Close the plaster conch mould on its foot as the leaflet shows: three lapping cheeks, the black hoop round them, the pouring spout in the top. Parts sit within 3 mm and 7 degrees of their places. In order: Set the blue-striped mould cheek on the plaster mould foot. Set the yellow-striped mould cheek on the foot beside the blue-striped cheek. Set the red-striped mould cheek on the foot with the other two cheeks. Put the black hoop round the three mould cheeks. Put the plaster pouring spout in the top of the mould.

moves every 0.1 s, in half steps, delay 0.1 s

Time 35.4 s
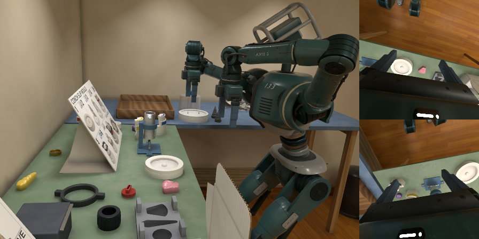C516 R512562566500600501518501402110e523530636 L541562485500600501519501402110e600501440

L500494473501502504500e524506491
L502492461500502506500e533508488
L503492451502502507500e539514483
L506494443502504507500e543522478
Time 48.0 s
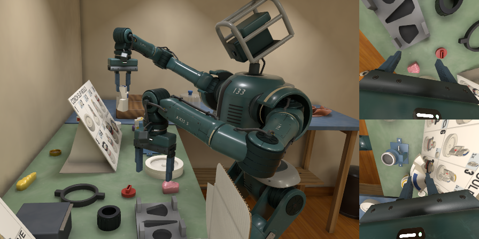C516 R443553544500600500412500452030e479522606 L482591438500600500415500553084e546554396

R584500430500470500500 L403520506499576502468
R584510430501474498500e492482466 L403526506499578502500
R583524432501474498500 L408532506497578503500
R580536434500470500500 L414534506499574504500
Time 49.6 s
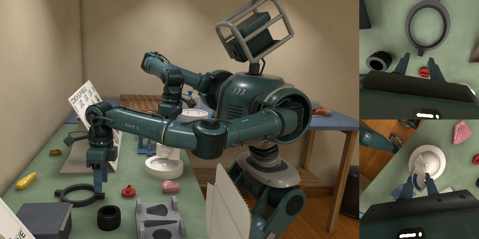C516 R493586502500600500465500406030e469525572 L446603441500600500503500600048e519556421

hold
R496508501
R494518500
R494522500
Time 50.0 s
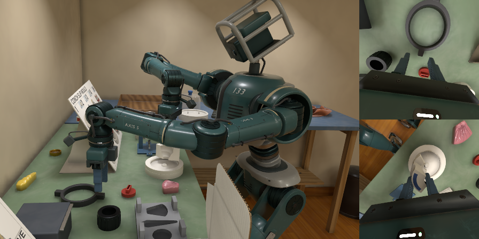C516 R492587502500600500465500406030e469525572 L446603441500600500503500600048e519555421

R496520501502502501500
R499518502
R500516500500500500500
hold
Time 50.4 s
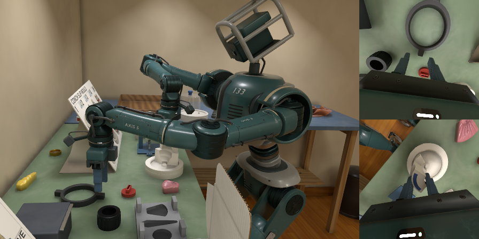C516 R492592502500600501465501406030e468528572 L446603441500600500503500600048e519555421

R500502500
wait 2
R500502500500500500514
R500502500500500500512
hold
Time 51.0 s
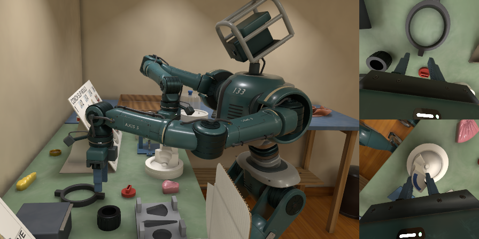C516 R492592502500600501465501406036e468528572 L446603441500600500503500600048e519555421

hold
R500490500 L499508502
R500472500 L501520504
R499452504500500500518 L503532505500502500500
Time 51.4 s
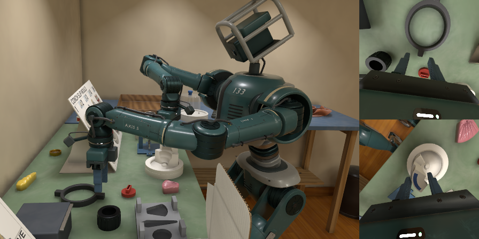C516 R492591502500600501465501406042e468528572 L446605442500600500503500600048e519556421

R494434511500502500500 L503538505
R486432531500516500500 L501538503
R471444558500536500500e517472571 L501532503e501508498
R459458581500554500500 L500522500498500499460
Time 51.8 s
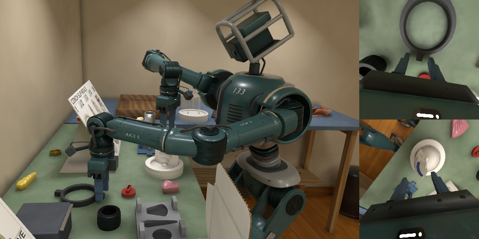C516 R488577509500600501453500412060e471522581 L447613442500600500504500600048e519560421

R453466592500562500500 L500510500500500500460
R453470594500564500500 L500504500500500500460
R453474594502568501500 L500500500500500500466
R453476594502566501500e541508589
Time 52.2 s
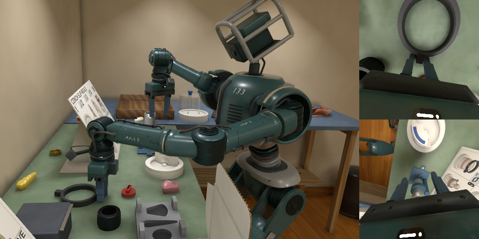C516 R480571526500600500422500438060e475522598 L447614442500600500504500600021e519560421

R456478591502554501500e541512581
R454482590500546500500e541522574
R451488593500546500500e541528568
R450504595502548501500e540534564
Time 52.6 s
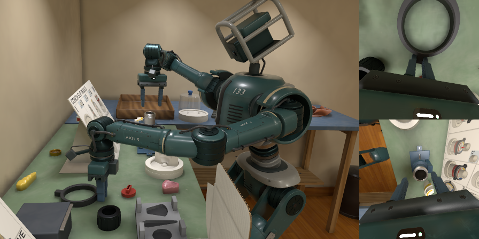C516 R470567546500600500404500473060e484525616 L447614443500600500504500600015e519560421

R453522592502548501500e540542559
R458540583502550501500e538540550 L500490500
R463554574502556501500 L500474500
R467560563500558500500 L500448500
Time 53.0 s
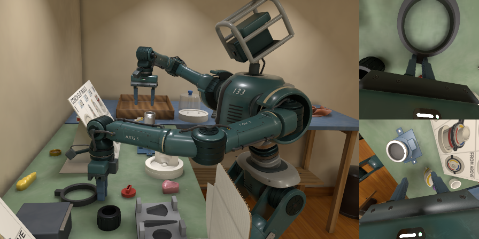C516 R461572565501600500401501510060e492533629 L447613443500600500504500600015e519560421

R470568560500558500500 L500426500
R476560549500550500500 L500424500
R483546534502534501500 L500440500
R490526518501518503500 L500466500
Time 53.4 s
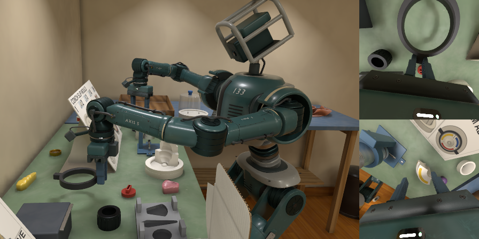C516 R455585576501600500412501547060e499541635 L447599443500600500504500600015e519554420

R496510507 L500486500
R499502502500502500500 L500496500
hold
hold
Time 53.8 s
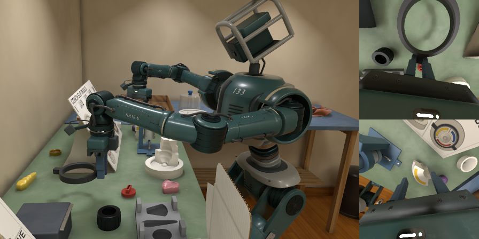C516 R455588578500600500415500552060e500543636 L447596443500600500504500600015e519552421

R500512500 L500500500499500502500
R499524502
R499534504
R497536501
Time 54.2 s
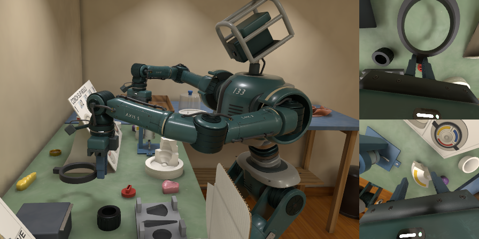C516 R455591578501600500415500552060e500543636 L447596443500600500504500600015e519552421

R500532500
R500524500499502502500
R500514500
hold
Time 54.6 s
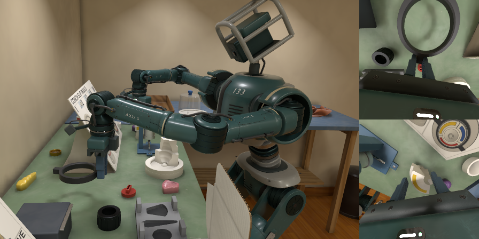C516 R454597578500600500415500553060e501545637 L447596443500600500504500600015e519552421

hold
R500500500500500500460
R500500500500500500460
R500500500500500500460
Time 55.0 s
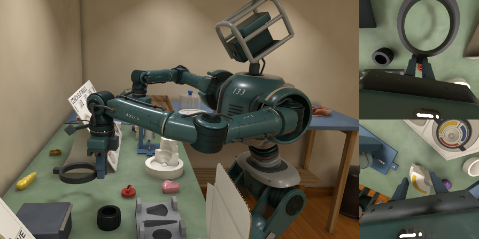C516 R454598578500600500415500553052e501545637 L447596443500600500504500600015e519552421

R500500500500500500460
R500500500500500500461
hold
R499496502
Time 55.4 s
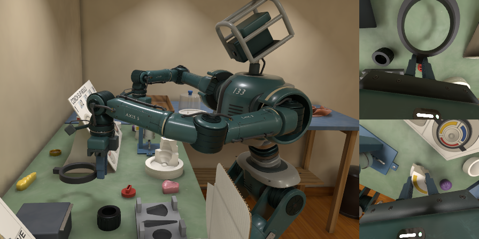C516 R454598578500600500415500553031e501545637 L447596443500600500504500600015e519552421

R499480502
R500458500
R501434498
R501418498
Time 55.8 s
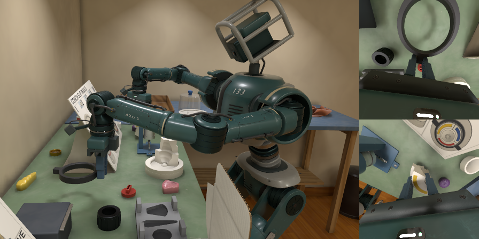C516 R454592578500600500415500553031e501544637 L447596443500600500504500600015e519552421

R502428501
R502450501
R500474500
R500490500500498500500
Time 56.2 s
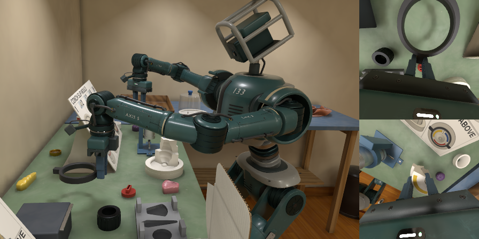C516 R454579578500600500415500553031e499541636 L447596443500600500504500600015e519552421

hold
R500500500
R499498497
R497494489500490500500e494486494
R495486477500474500500
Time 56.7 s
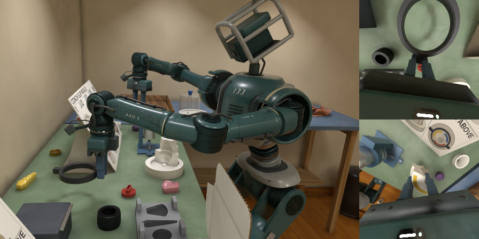C516 R454578578500600500415500552031e499541635 L447596443500600500504500600015e519552421

R490476461500456500500
R486470445500442500500
R485464436500432500500
R484462434500428500500
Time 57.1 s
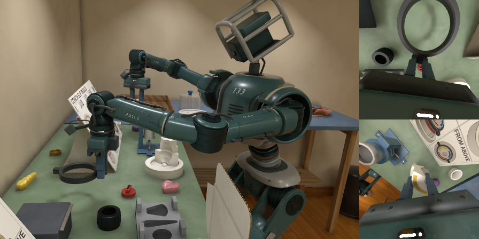C516 R452574570500600500403500525031e494536630 L447596443500600500504500600015e519552421

R484464432500426500500e460464447
R487468431499426502500e465466447
R491472432499424502500e467472447
R494478435500424500500e467478445
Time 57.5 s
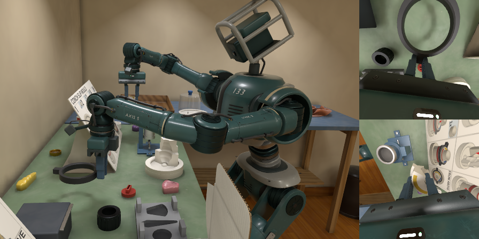C516 R449567556500600500404500472031e485529619 L447596443500600500504500600015e519552421

R496482436500426500500
R500486435499426502500
R504492436499426502500
R508498437500426500500
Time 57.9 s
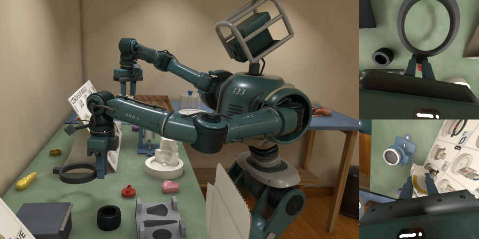C516 R448563542500600500434500425031e478525608 L447596443500600500504500600015e519552421

R510504438500426500500
R514508437499426502500e482494452
R518512439499426502500e484496453
R522516440500426500500e484502453
